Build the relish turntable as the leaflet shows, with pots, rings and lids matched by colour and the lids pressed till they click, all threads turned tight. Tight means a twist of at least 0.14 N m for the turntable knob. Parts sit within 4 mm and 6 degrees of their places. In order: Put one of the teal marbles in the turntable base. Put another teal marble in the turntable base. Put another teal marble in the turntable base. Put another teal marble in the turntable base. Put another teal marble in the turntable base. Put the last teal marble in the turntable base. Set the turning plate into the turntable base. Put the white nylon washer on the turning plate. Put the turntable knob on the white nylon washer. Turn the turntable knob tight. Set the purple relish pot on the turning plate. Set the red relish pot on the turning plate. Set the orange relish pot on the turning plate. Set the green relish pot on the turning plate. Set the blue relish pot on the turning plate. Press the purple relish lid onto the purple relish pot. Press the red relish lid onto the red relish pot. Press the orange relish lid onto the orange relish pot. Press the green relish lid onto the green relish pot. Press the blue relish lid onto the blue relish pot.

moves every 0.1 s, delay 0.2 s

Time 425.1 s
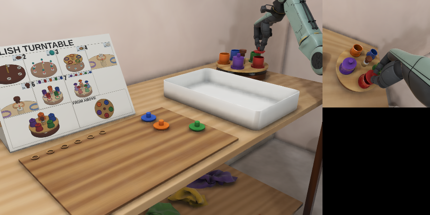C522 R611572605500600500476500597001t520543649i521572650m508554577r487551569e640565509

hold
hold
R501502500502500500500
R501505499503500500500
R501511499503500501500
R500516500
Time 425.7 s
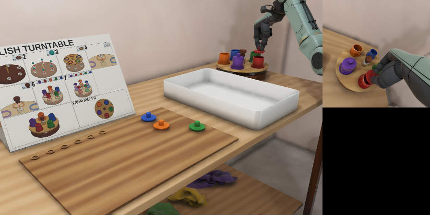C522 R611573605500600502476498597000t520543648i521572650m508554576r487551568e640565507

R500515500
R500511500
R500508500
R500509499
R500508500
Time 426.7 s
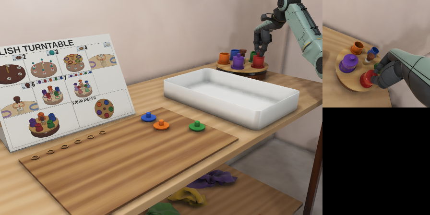C522 R611579605499600504476496597000t520543648i521572650m508554576r487551568e641567503

R500495500
hold
hold
hold
hold
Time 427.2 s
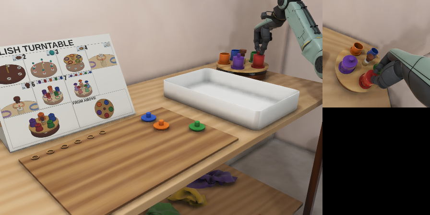C522 R611577605499600504476496597000t520543648i521572650m508554576r487551568e641567504

R500502499
R500504499
R500503500
R500501500t501509498i501491497
Rt500503499i500497499
R500498500t500500499i500501500
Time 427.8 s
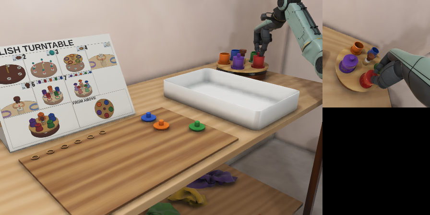C522 R611578605499600504476496597001t520543648i521572650m508554576r487551568e641567503

R500497500t500499500
R500496500i500501500
R500495500t500499500
R500493500t501498500i500503500
R500488500t500494500i499504500m500498503r500499504
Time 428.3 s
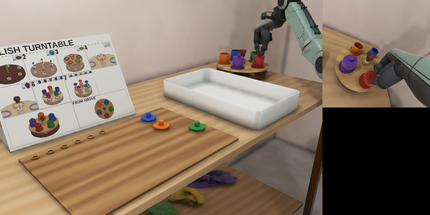C522 R611577605499600504476496597003t520541648i521574650m508554576r487551568e641567504

R500484500i500503500m500500505r500498507
R500486500m500497507r500497508
R500491500t500498500m500500508r500499506
Rr500500505
R500499500m500502504r500500503
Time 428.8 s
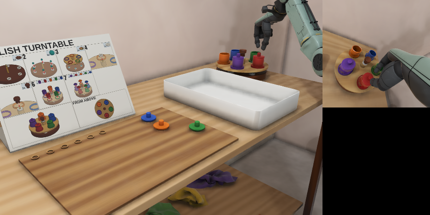C522 R611570605499600504476496597010t520536648i521578650m508551584r487548576e640565507

Ri499500500m500500503
Rm500500503
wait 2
R495499495500499500500t500498500i500502500
R490499489500497500500
R481499479500494500500i500501500
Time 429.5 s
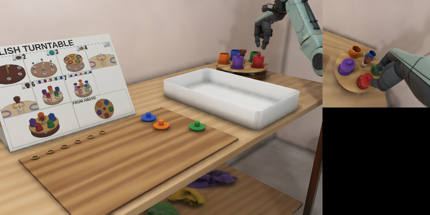C522 R611570605499600504476496597011t520535648i520578650m508552590r487548579e640565508

R473499470500491500500
R469498464500490500500
R467498462499489500500
R466498461499489500500
R465498461499489500500
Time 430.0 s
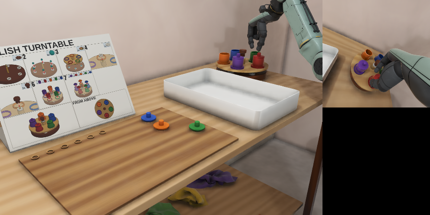C522 R600569592499600504464496593014t520533648i521579650m508552590r487548579e639568500

R465499461499488500500
R465498461499488500500
R465498461499489500500
R465498461499489500500
R465499461498488500500
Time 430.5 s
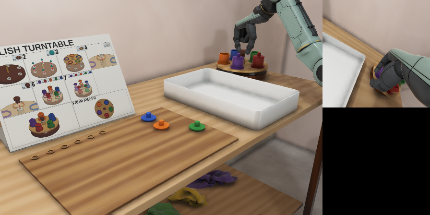C522 R579568568499600504443496582014t520533648i521579650m508552590r487548579e635570490

R465499461498488500500
R465500461499488500500
R465502461499489501500
R465504461499489501500
R466507461499488500500
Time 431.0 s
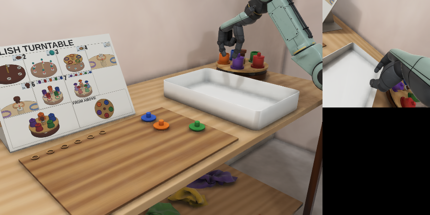C522 R560568546499600502427498568014t520533648i521579650m508552590r487548579e631570485

R466510462499489500500
R466512462499489501500
R466514462499489501500
R466515463499489500500
R466515463499489500500
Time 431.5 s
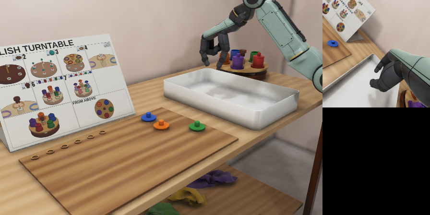C522 R541573524499600501414498551014t520533648i521579650m508552590r487548579e628570479

R466515463499489501500
R466515463499489501500
R466515463499489501500
R467515463500489501500
R466515463500489501500
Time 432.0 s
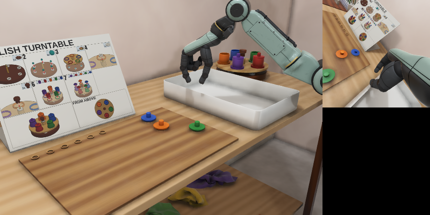C522 R523581503500600501405500532014t520533648i521579650m508552590r487548579e622569476

R466515463499489500500
R467515463499489500500
R468514465499490501500
R471512469499492501500
R480508478500494501500
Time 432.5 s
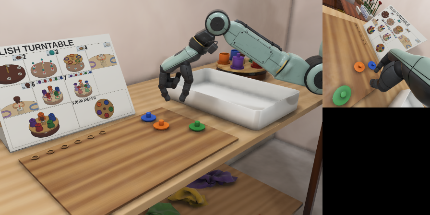C522 R504590482501600500401501511014t520533648i521579650m508552590r487548579e612566472

R489505488500496501500
R494502495
R497500499
R499500500
hold
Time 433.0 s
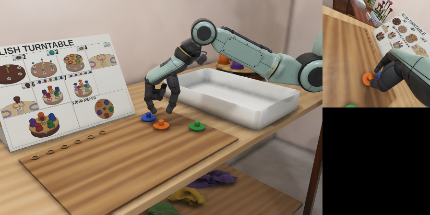C522 R497593473501600500400501503014t520533648i521579650m508552590r487548579e607564471

hold
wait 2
R500506500
R500512500
R501516500
R500516500
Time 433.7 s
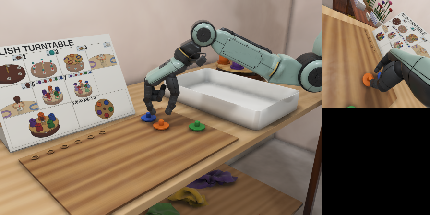C522 R496596473501600500400501503014t520533648i521579650m508552590r487548579e608565471

R501513500
R500509500
hold
hold
hold
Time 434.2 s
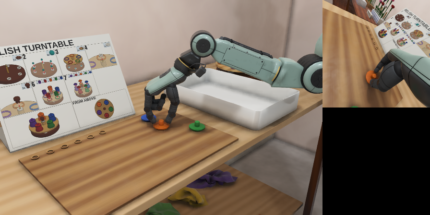C522 R496602473500600500400500503014t520533648i521579650m508552590r487548579e610565471

R501500500t500503500i500497500
Rt500504500i500495500
R500500500t500504500
Rt500503500i501495500
Rt500503500i501495500
Rt500503500i501495500
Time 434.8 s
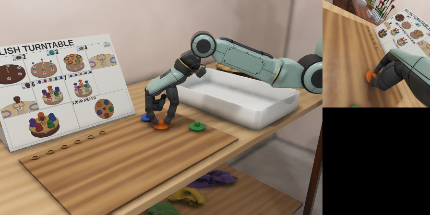C522 R497602473500600500400500503007t520537648i521574650m508552590r487548579e610565471

Rt499503500i500495500
Rt499500500i500499500
Rt500504499i500495498m500500497r500500498
Ri501496498m500499496r500500496
R500499500t501506499i501495499
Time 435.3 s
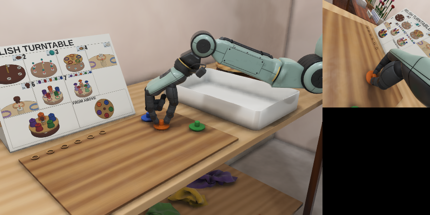C522 R497602473500600500400500503004t519538649i521570651m508552590r487548579e610565471

R500495500m500500496r500500496
R500490500m500500496
R500486500i501494498m500500496r500501497
R500486500
R500489500m500501498r500501498
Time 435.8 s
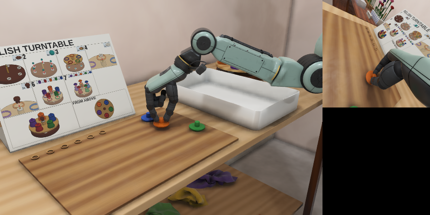C522 R497598473500600500400500503002t519540649i522570651m508552583r487549573e609565471

R500494500
R500497500
hold
hold
hold
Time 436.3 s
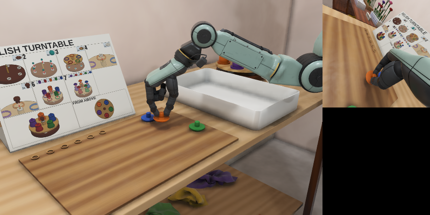C522 R497595473500600500400500503003t519539649i522570650m508553581r487550571e608565471

R502498505500501500500
R506495512500502500500
R512492523500504500500
R517489532500507500500
R521487539500509500500
R523486542500509500500
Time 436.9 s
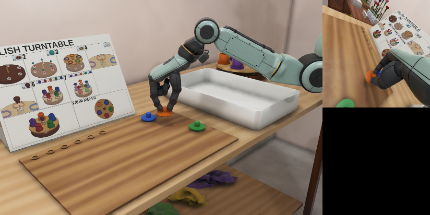C522 R501592483500600500400500510003t519539649i522570650m508553581r487550571e611566473

R523486543500509499500
R523486544500509499500
R522485544500510499500
R522485544501510499500
R523485544501509499500
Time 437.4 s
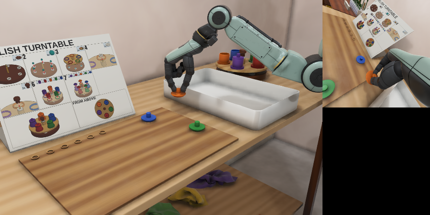C522 R514584507500600499404500527003t519539649i522570650m508553581r487550571e616567479

R523485544500509500500t502505499i500496499m500500499
R522485544500510500500
R523485544501510499500
R523486544501510499500
R523488544501510499500
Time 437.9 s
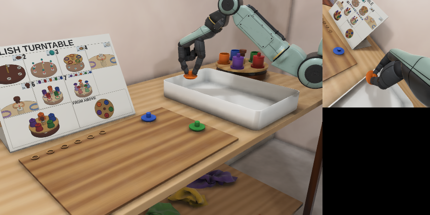C522 R526575531499600499410500544003t520540649i521570650m508553580r487550571e617566487

R523490544501509499500
R523491545500509499500
R523494545500510500500
R523497545501510500500
R524500545501510499500
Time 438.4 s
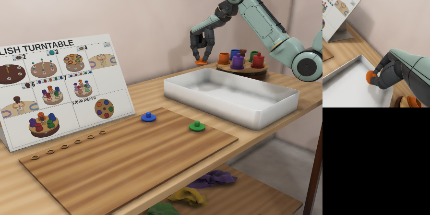C522 R539570556500600499420500560003t520540649i521570650m508553580r487550571e618564496

R524501545501510499500
R524501545501510500500
R524501545501510500500
R523501545501510500500
R523502545501510500500
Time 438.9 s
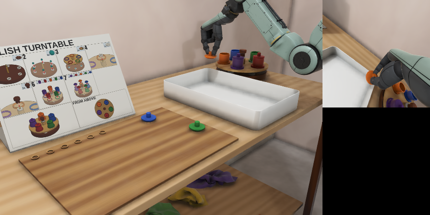C522 R551571579500600499432500573003t520540649i521570650m508553580r487550571e620562504

R524502545501510500500
R524501545501510500500
R523501545501510500500
R523502544501510500500t500505498i501495498
R522502541501509500500
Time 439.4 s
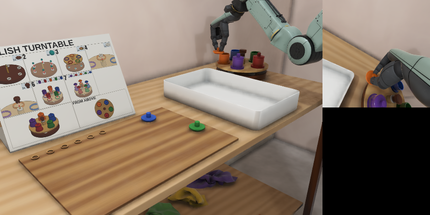C522 R565572607500600499448500585003t520540649i521570650m508553580r487550571e622556518

R519501537501508500500
R513500526501506500500
R507500515501503500500
R503500507501502500500
hold
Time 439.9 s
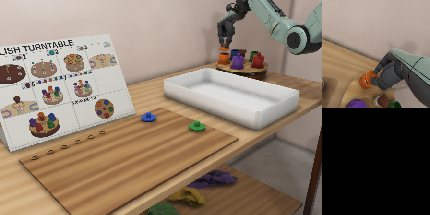C522 R574572624500600499459500591003t520540648i522570650m508553580r487550571e623550527

hold
hold
hold
Rt501509498i501492498r500501500
Rt501513497i502488497m500500499r500501499
Ri502487496m500501497r500501498
